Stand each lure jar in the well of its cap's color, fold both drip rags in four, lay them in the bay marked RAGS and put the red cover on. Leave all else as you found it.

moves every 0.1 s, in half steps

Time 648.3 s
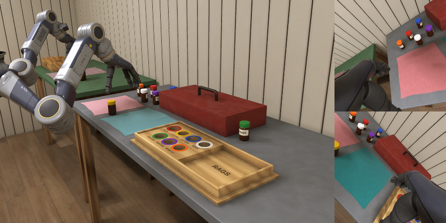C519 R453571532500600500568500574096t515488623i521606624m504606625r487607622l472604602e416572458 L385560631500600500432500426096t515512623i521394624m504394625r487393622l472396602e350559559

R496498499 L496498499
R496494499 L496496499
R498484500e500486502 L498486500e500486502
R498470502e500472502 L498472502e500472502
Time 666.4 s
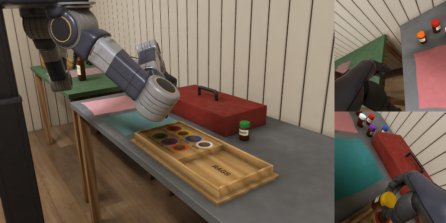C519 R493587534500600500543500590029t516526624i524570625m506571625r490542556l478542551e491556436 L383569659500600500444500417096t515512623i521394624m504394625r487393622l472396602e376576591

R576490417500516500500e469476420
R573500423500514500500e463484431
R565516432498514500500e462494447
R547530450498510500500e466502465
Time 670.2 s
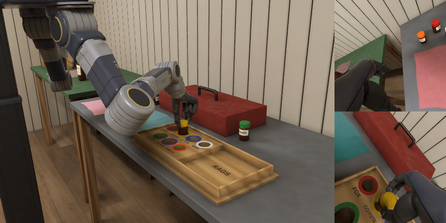C519 R510602516500600499553501585037t516522624i524574625m506574625r490542556l478542551e476557419 L383569659500600500444500417096t515512623i521394624m504394625r487393622l472396602e376576591

Ri500500501m500501500
Rt500498500i500499500m500499500
Rt500498500i500499500m500499500r500499504l500500503
Ri500501500l501498505
Rr500499507l501497505
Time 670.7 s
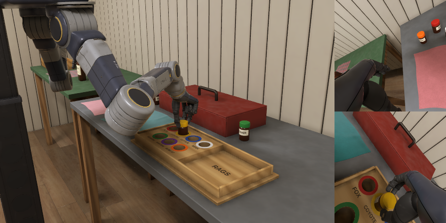C519 R510602516500600499553501585040t515519624i524574625m506575625r490541559l478541554e476558419 L383569659500600500444500417096t515512623i521394624m504394625r487393622l472396602e376576591

Rl501498504
R500496498t500498500i500503500m500503500r500500504l500500503
R498482498r500500502l500500502
R500462498i500502500m500502500r500500502l500500502
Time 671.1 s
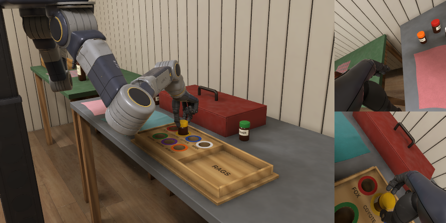C519 R510600516500600499553501585044t515517624i524577625m506577625r490540564l478540558e476557418 L383569659500600500444500417096t515512623i521394624m504394625r487393622l472396602e376576591

R509434498r500500502
R523416498502502500500e542458504
R553428499502512500500
R584454499500522500500
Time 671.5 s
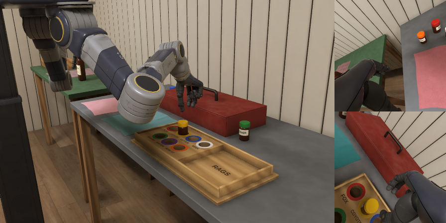C519 R516585516500600500557500582045t515517624i524577625m506577625r490540566l478539559e484550419 L383569659500600500444500417096t515512623i521394624m504394625r487393622l472396602e376576591

R600478498500524500500
R607492497500524500500e535480528
R609496498500524498500e535480530
R607498497500524498500e534482535
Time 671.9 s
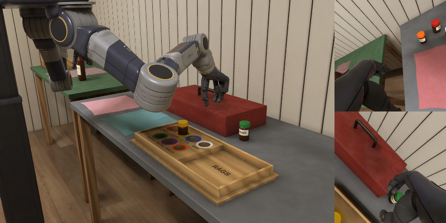C519 R540582516499600500571501571045t515517624i524577625m506577625r490540566l478539559e492545426 L383569659500600500444500417096t515512623i521394624m504394625r487393622l472396602e376576591

R607502497500526498500e531484537
R605510497500526498500e530488543
R586534497500520498500e519502538
R564556497500514498500e508514532
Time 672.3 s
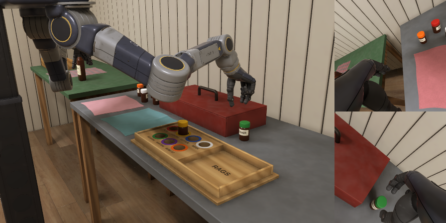C519 R562585516499600500582501557046t515517624i524577625m506577625r490540566l478539559e498543435 L383569659500600500444500417096t515512623i521394624m504394625r487393622l472396602e376576591

R535558497e500518520
R511544496
R498524498
hold
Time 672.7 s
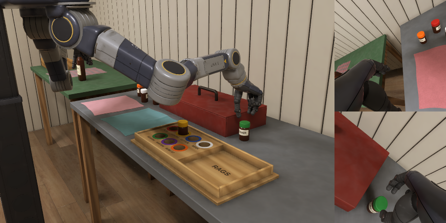C519 R567595515500600500584500555046t515517624i524577625m506577625r490540566l478539559e498546438 L383569659500600500444500417096t515512623i521394624m504394625r487393622l472396602e376576591

R498500498500500498500
hold
R498502498
R498510500
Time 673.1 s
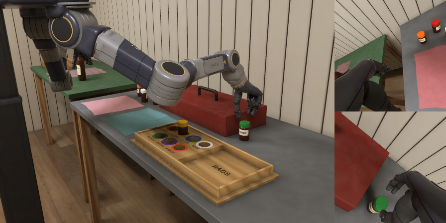C519 R567595515500600500584500555046t515517624i524577625m506577625r490540566l478539559e498546437 L383569659500600500444500417096t515512623i521394624m504394625r487393622l472396602e376576591

R498520500
R498528500
R498532498
R498528498
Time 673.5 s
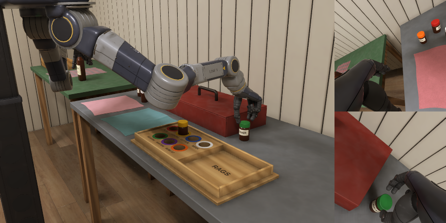C519 R567601515500600500584500555046t515517624i524577625m506577625r490540566l478539559e496549438 L383569659500600500444500417096t515512623i521394624m504394625r487393622l472396602e376576591

R498520498
R498510500
hold
hold
Rt500504500i500496500m500496500
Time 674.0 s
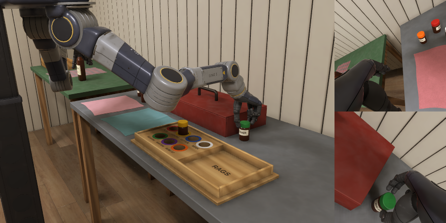C519 R567604515500600500584500555046t515517624i524577625m506577625r490540566l478539559e496550439 L383569659500600500444500417096t515512623i521394624m504394625r487393622l472396602e376576591

R498500498t500511500i500488500m500488500
Rt500511500i500488500
Rt500502500i500499500m500499500
Rt501511498i499498499m500497498r500500498l500500499
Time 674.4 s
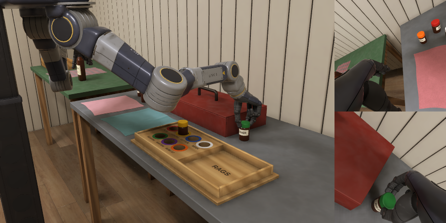C519 R567604515500600500584499555032t515522625i524569626m506570626r490540566l478539559e496551439 L383569659500600500444500417096t515512623i521394624m504394625r487393622l472396602e376576591

Rt502523493i498492497m499492496r500500497l501500497
Rt502529490i498487496m499487495
Rt502527491i498487496r500500497
Rt502528491i498484496m500484495r500500497l500500498
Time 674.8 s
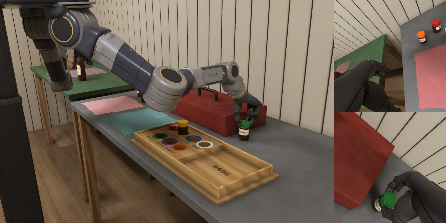C519 R567604515500600500584500555029t516526624i523570625m505571625r490540563l479539557e496551439 L383569659500600500444500417096t515512623i521394624m504394625r487393622l472396602e376576591

Rl500500498
Rr500500497l500500498
R500496500t502529490l501501498
R498482500r500501497l500501498
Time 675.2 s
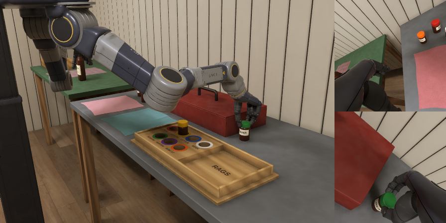C519 R567604515500600500584500555029t515525624i523569625m506570625r490540560l479540554e496551439 L383569659500600500444500417096t515512623i521394624m504394625r487393622l472396602e376576591

R494460499e508480491
R480432496500494500500m500485494r500501498l500501498e508470479
R462410496500488500500e504470472
R444406497500482500500r499501498e499472467
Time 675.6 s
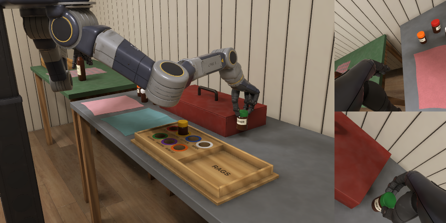C519 R563591515501600500581499558029t515525624i523569625m506570625r491541557l479541552e497545435 L383569659500600500444500417096t515512623i521394624m504394625r487393622l472396602e376576591

R429418496500476500500e493474462
R415448495500470500500
R405478495500468502500
R395494493500466502500
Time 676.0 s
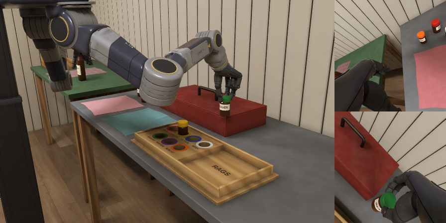C519 R545579514501600500567499574029t515525624i523569625m506570625r490542556l479541551e493543426 L383569659500600500444500417096t515512623i521394624m504394625r487393622l472396602e376576591

R389500494500462502500e465514462
R387502493500462502500e464510464
R387502493500462502500e466510469
R385500495500462502500e469510473
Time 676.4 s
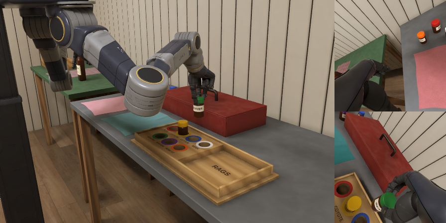C519 R521579513501600500544500590029t515525624i523569625m506570625r490542556l479541551e484546418 L383569659500600500444500417096t515512623i521394624m504394625r487393622l472396602e376576591

R387502493500462502500e468510475
R395508495502464502500e469512480
R405518495502468502500e471514484
R417540495500472502500e466520487
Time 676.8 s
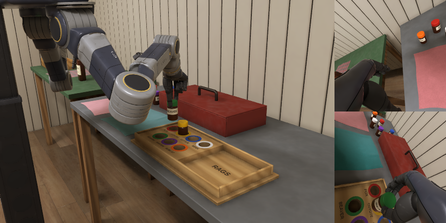C519 R498581512500600500519499598029t515525624i523569625m506570625r490542556l479541551e477549413 L383569659500600500444500417096t515512623i521394624m504394625r487393622l472396602e376576592

R431558496500476500500e461524490
R460556498500486500500
R486542497
R498524498
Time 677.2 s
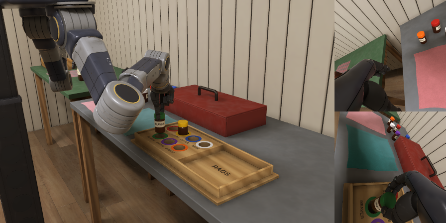C519 R489593512500600500508500600029t515525624i523569625m506570625r490542556l479541551e470554411 L383569659500600500444500417096t515512623i521394624m504394625r487393622l472396602e376576591

hold
hold
hold
hold
R496502497
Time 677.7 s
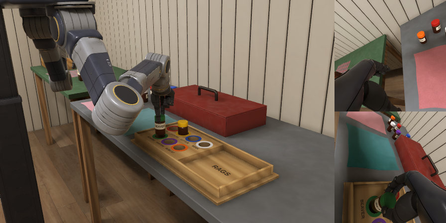C519 R489594512500600500508500600029t515525624i523569625m506570625r490542556l479541551e470554411 L383569659500600500444500417096t515512623i521394624m504394625r487393622l472396602e376576591

R497506495
R496508497
R498508498
R498508498
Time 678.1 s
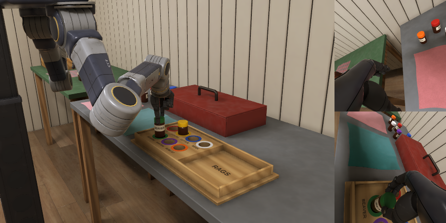C519 R488596511500600500508500600029t515525624i523569625m506570625r490542556l479541551e469554411 L383569659500600500444500417096t515512623i521394624m504394625r487393622l472396602e376576591

R498510498
R500510500
R500508500
R498508498
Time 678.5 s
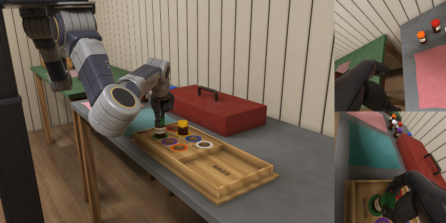C519 R489598511500600500508500600029t515525624i523569625m506570625r490542556l479541551e468555411 L383569659500600500444500417096t515512623i521394624m504394625r487393622l472396602e376576591

R498510498
R498510500
R498508500
R498506498t501529490i499486496r500501500l500501499
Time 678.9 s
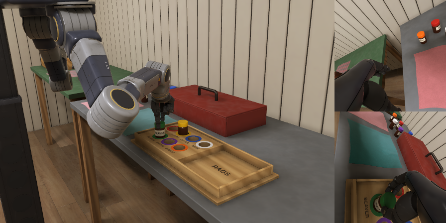C519 R488601511500600500508500600029t515525624i523569625m506570625r490542556l479541551e467556411 L383569659500600500444500417096t515512623i521394624m504394625r487393622l472396602e376576591

R498504498
R498502498
Rt501515496i499493498m500492497
Rt501500500i499500500m500499500r500499500l500499501
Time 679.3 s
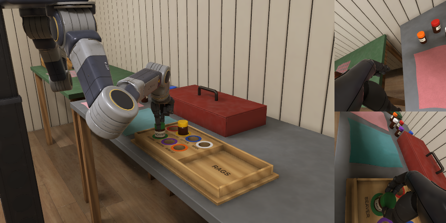C519 R488602511500600500508500600029t514525624i524568625m506570625r490543556l478542551e467556411 L383569659500600500444500417096t515512623i521394624m504394625r487393622l472396602e376576591

Rt501498500i499502500m500501500
Rt501498500i499503500m500502500
Rt500497500i500504500m500504500
Rt500495500i500505500m500505500r500499502l501500501
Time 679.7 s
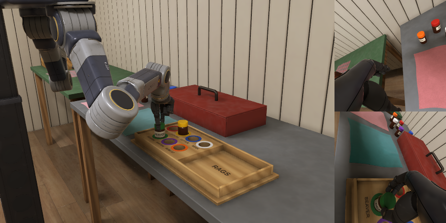C519 R488601511500600500508500600035t515522624i523572625m506573625r490542556l478541551e467556411 L383569659500600500444500417096t515512623i521394624m504394625r487393622l472396602e376576591

Rm500503500r500498503l501498503
Rt501498500m500501500r500499506l501498506
Rr500500504
Rr500500503l500500503
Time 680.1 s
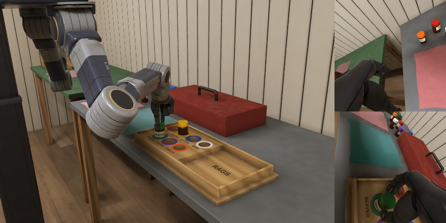C519 R488601511500600500508500600042t515518624i524575625m506576625r490540562l479539556e467556411 L383569659500600500444500417096t515512623i521394624m504394625r487393622l472396602e376576591

Rr500500502l500500502
Rr500500502
Rr500500502l500500502
Rr500500502
Rr500500502l501500501 Li501500500r500508501l500501501
Li502500500m501500500r500538496l502520507
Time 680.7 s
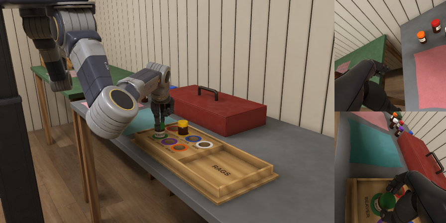C519 R488601511500600500508500600042t515518624i524575625m506576625r490540566l479539559e467556411 L383569659500600500444500417096t515512623i522394624m504394625r488398622l472397603e376576591

Lm502500500r502563471l505552499
Li502500500r502555450l507563471
Lr502528451l505543452
Lr501505472l502514460
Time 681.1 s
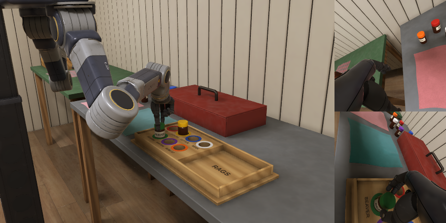C519 R488601511500600500508500600042t515518624i524575625m506576625r490540566l479539560e467556411 L383569659500600500444500417096t515512623i524395624m506394625r489460572l479463570e376576591

Ll500500484
Lr500499497l501500498
R500492498 L508502502t500492501i500511501m500508500r500500498l501500497
R500478498 L523506507500504500500t500488501i500515501m500512500
